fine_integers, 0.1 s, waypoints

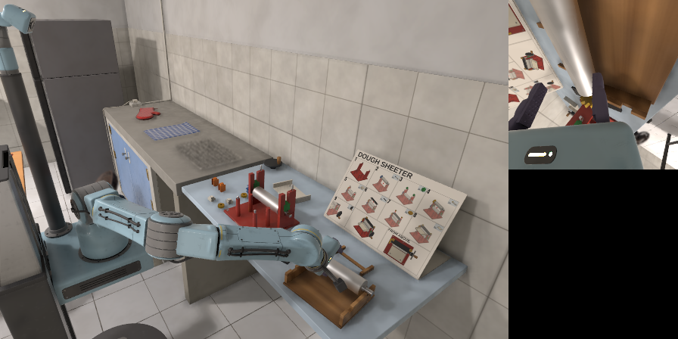R 554 -533 78, 59 8 -81, -80 -11 -59, 70. Base. Camera -29 -1004 752, 51 74 -44, 82 -57 1
55365,-53268,7751,-19652,17189,-5643,7032,0,0,0

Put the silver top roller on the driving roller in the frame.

55387,-53284,7574,-19598,17230,-5726,7098,22,-3,-5
